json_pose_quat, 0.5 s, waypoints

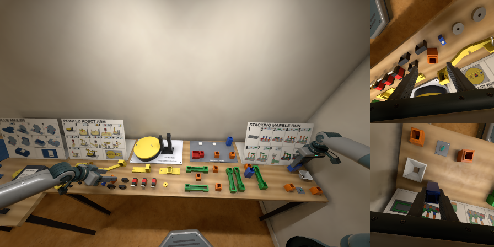R 478 -731 81, 0 0 -100, 0 100 0, 31. L 486 425 82, 36 -23 -91, 54 84 0, 77. Base. Camera 137 -6 812, 72 -5 -69, -6 -100 0
{"right": {"position": [0.478, -0.731, 0.081], "rotation": [0.000, 0.001, -1.000, 0.002], "gripper": 0.031}, "left": {"position": [0.486, 0.425, 0.082], "rotation": [0.207, 0.277, 0.936, -0.059], "gripper": 0.077}, "base": [0.000, 0.000, 0.000]}

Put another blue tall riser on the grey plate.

{"right": {"position": [0.500, -0.620, 0.143], "rotation": [-0.001, -0.007, -1.000, -0.001], "gripper": 0.021}, "left": {"rotation": [0.208, 0.276, 0.936, -0.060]}}
